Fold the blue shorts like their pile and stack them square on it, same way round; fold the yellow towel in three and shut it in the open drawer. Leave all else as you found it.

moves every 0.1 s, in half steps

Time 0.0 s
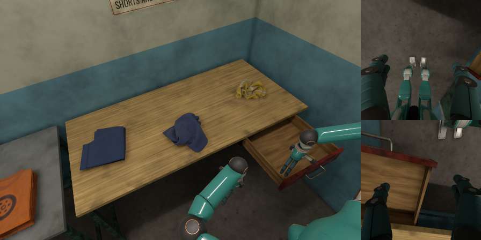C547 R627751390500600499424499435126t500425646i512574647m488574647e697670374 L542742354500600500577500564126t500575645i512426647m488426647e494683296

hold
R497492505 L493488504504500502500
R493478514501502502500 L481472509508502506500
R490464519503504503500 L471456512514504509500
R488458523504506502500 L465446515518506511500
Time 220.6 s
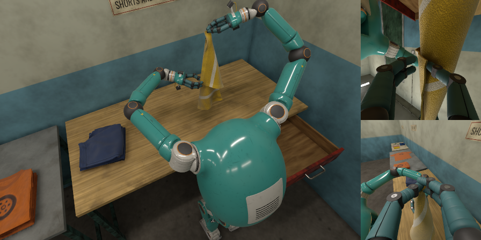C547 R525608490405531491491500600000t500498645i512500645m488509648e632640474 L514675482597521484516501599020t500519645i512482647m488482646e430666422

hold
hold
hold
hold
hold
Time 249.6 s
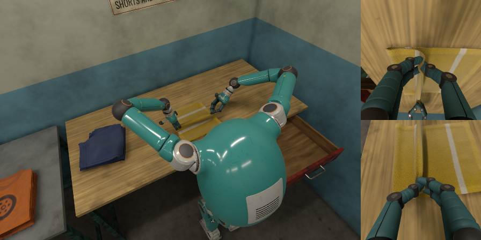C547 R534749495442576472457500590000t500498645i512500645m488509648e633676486 L474750466524597511457501590000t500506646i512496648m488495647e424651408

R491540523 L486540523
R493538519 L489538518e507520520
R496536517 L492536515
R498534513 L492532512
R498530510e485512507 L494530511
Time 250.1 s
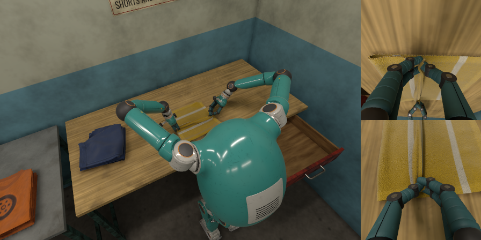C547 R532759499442576472457500590000t500498645i512500645m488509648e629682488 L472759470524596511457501590000t500506646i512496648m488495647e425657413

R499518508 L495518507
hold
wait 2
R503504500t500518489i500490495m500483491 Lt500479487i500516490m500516491
Rt500502496i500504499m500495496 Lt500495495i500502496m500502496
Rt500484500i500517502m500510499 Lt500513499i500485499m500486499
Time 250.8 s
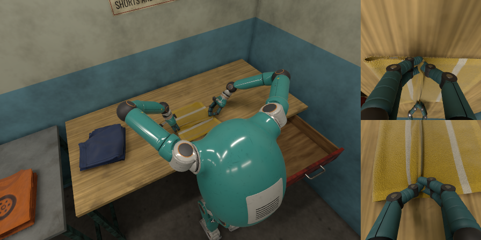C547 R532760500441576472457500590000t500498644i512503644m488509647e627683489 L472760471524596511457500590000t500506645i512495646m488494646e425658414

Rt500478501i500522502m500516500 Lt500520500i500483499m500482500
Rt500476502m500518500 Lt500522501i500479500m500480500
Rt500479501i500512501m500511500 Lt500513501i500487501m500488501
Rt500484500m500504500 Lt500504500i500494500m500495500
Rt500489500 Li500499500
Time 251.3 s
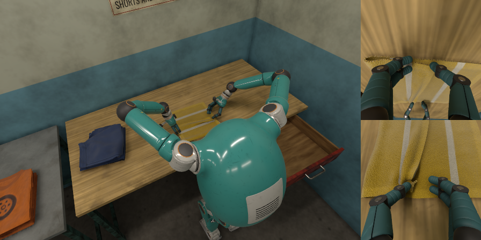C547 R532760500442576472457500590038t500470645i512524647m488525647e627683489 L472760471524597511457501590035t500527646i512475646m488475647e425659414

Rt500495500i500499500 Lm500501500
Rt500508499i500493498m500495499 Lt500499500
Rt500519496i500487496m500489497
Rt500526492i500482494m500483494
R500500500t500519494i500487496m500487496
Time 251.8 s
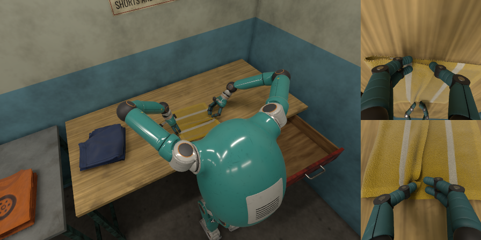C547 R532760500442576472457500590007t500487640i512510643m488513643e627683489 L472760471524597511457500590033t500526645i512475646m488475646e425659414

R501496504t500509497i500494498m500493498 L498498501t500506500i500494500m500494500
R503486513t500495503i500506502m500505502 L491488505t500507500i500493500m500493500
R506474522t500482506i500519504m500517504 L484476506
R507464523505500496500t500476506i500524504m500522504 L481468509
R506460522509500492500t500481504i500519503 L481464509
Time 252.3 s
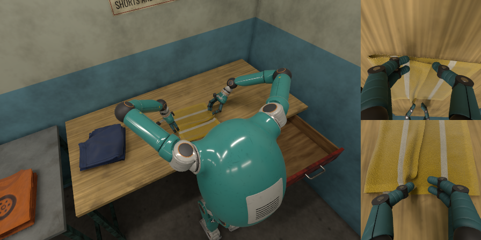C547 R533754504443578474457499590034t500474644i512525646m488525646e628680489 L468755472524596511457500590047t500532645i512469646m488469647e424657412

R504454520511502488500 L482460510
R503452521512504487500 L485458510
R494454524512502484500 L485456516
R487458527513502481500 L487458525498500504500
R475466532513502478500 L487464537498500510500
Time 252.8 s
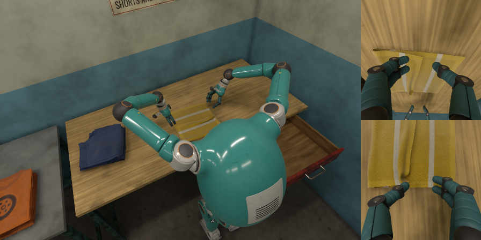C547 R532742511455588484458495591047t500467645i512532646m488531646e625671489 L464744477522597510457500590047t500533645i512468646m488469647e423653409

R468470533513500478500e439468518 L491468545498500513500
R466470535513500478500 L491470548498500513500
R466470535514502477500 L492470549499500514500
R468472533513502475500 L493472546499498514500
R468472533513502478500 L493472546498498513500
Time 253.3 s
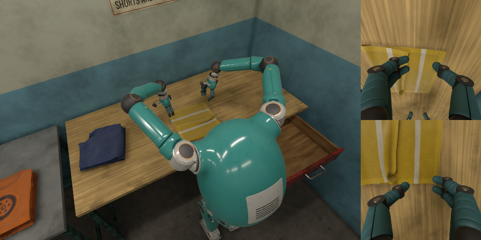C547 R525736519473596494458493590047t500467645i512532646m488532646e607664494 L462736489511599509457497590047t500533645i512468646m488469647e432651418

R470474529511502480500 L493472543498500513500
R471476528511500480500 L493474541498500513500
R473476526511500482500 L493476538499500511500
R476478524510502484500 L495480534499500508500
R479482521508502485500 L495482531499500508500
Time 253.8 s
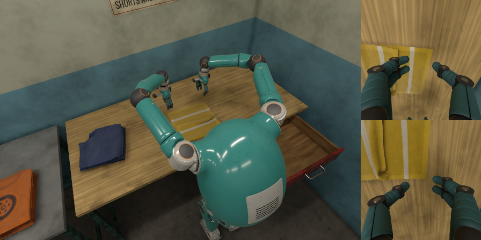C547 R517729528492600505457492590047t500467645i512532646m488532646e590660494 L460729500500600507457494590047t500533645i512468646m488469647e441651426

R483486517508500488500 L495484525498500507500
R492492509
L500498503501500502500
R500500500
hold
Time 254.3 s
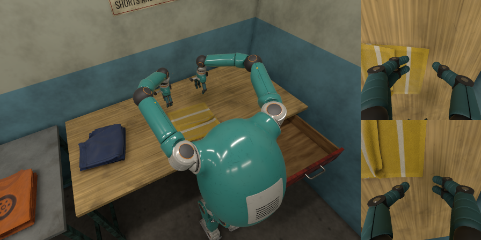C547 R516727530496600508457491590047t500467645i512532646m488532646e585659494 L459727503497600507458493590047t500533645i512468646m488469647e444651428

hold
hold
L498500501
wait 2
R503526503499502498500t500501500i500499500m500499500 L504524507497502500500t500498500i500501500m500502500
R504550505496504498500t500503500i500498500m500498500e490520504 L506550513496504498500t500497500i500502500
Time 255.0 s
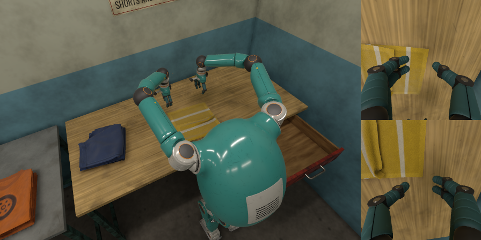C547 R516729530496600508457492590047t500467645i512532646m488531646e585660494 L459729503497600506458493590047t500532645i512468646m488469647e444652429

R505570506495506497500t500508498i500494499m500494499 L509570519496504498500t500493498i500505499m500505499
R505574506495506497500t500502500i500498500m500498500 L508574522496506498500t500498500i500502500m500502500
R507582505495508497500t500499500i500500501m500500501 L510580521494506500500t500501500m500499500
R508576506495508497500t500497501i500502501m500502501 L510578521494506500500t500503501i500499501m500498501
R505568506496506498500i500501500 L509568519497506500500
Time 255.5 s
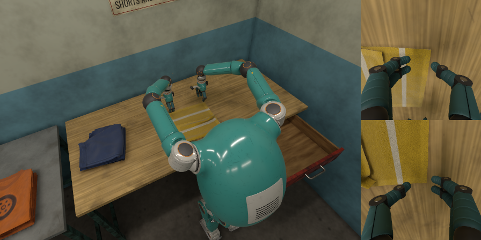C547 R517747531499600503463497593042t500470645i512529647m488529647e581671495 L461747508499600501462498592041t500529645i512471646m488471646e451669437

R504558505496504498500e484530500 L507558515499506498500
R501532502 L504532510
R500510500
L501498502500500500500
R502500499 L502500499
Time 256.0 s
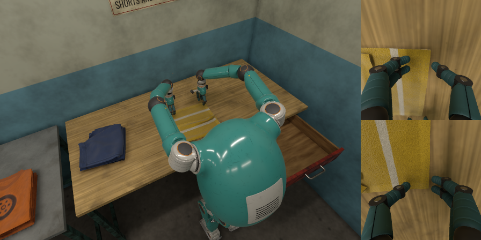C547 R518757532501600500465500594043t500469645i512529646m488530647e578675495 L463757511500600500465500594043t500531645i512470647m488470647e455676440

hold
R501502502 L498502501
R501510502 L500512500
R501522502 L500522500
R500530503 L500528500
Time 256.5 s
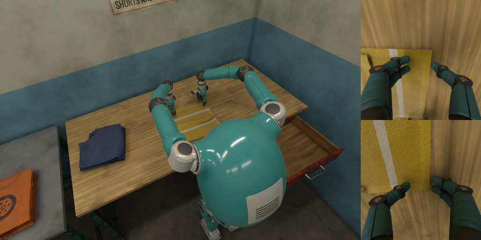C547 R518759532500600500465500594043t500469645i512530646m488530647e578677496 L463759511500600500465500594043t500531645i512470647m488470647e455678440

R501528504 L500526503
R501516502500502503500 L500516500
R501506502 L500506500
R501506502500500500500 L500504500
hold
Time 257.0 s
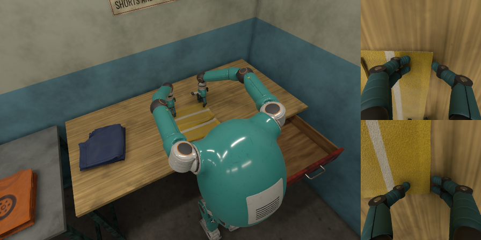C547 R518763532500600499466500594043t500469645i512530646m488530647e578679495 L463763511500600500465500594043t500531645i512471647m488470647e456681441

Rt500504500i500496500m500495500 Lt500496500i500504500m500505500
Ri500495500 L500502500501500502500t500495500i500505500
Rm500495500 Li500505500m500505500
Rt500504500i500495500m500495500 Lt500495500i500505500m500505500
Rt500504500i500495500m500495500 Lt500495500i500505500m500505500
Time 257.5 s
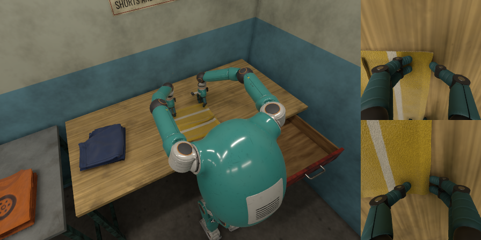C547 R518763532500600499466501594036t500471645i512525646m488524647e578680495 L463763511500600500465500594034t500526645i512475647m488475647e456680440

Rt500504500i500495500m500495500 Lt500495500i500505500m500505500
Rt500504500i500495500m500495500 Lt500495500i500505500m500505500
Rt500504500i500495500m500495500 Lt500495500i500505500m500505500
Rt500504500i500495500m500495500 Lt500495500i500505500m500505500
Rt500499500i500495500m500495500 Lt500495500i500505500m500505500
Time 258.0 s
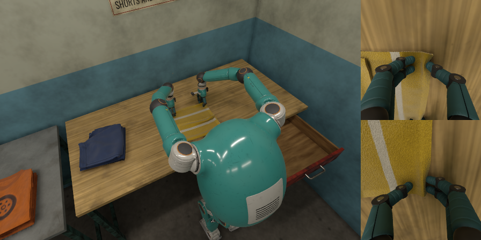C547 R518763532500600499466501594026t500475645i512518647m488518647e578680495 L463763511500600500465500594022t500519645i512480647m488480647e456680440

Ri500495500m500495500 Lt500495500i500505500m500506500
Ri500495500m500494500 Lt500495500i500505500m500506500
Ri500495500m500494500 Lt500495500i500505500m500506500
Ri500495500m500494500 Lt500495500i500505500m500506500
Ri500495500m500494500 Lt500495500i500506500m500506500
